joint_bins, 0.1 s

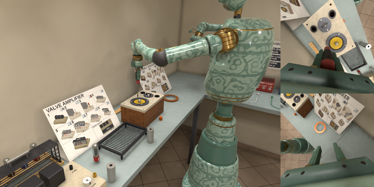R joints 53 86 -49 109 -101 85 -60, 405 -390 394, 24 38 -89, 83 -55 -1, 40. L joints 71 35 -69 76 110 -116 119, 537 252 298, 0 0 -100, -69 72 0, 29. Torso joints 497. Base. Camera -181 1318 735, 50 -77 -40, -84 -55 0

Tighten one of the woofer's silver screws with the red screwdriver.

128 128 128 128 128 128 128 92 127 128 128 128 127 129 127 1 128 128 128 128
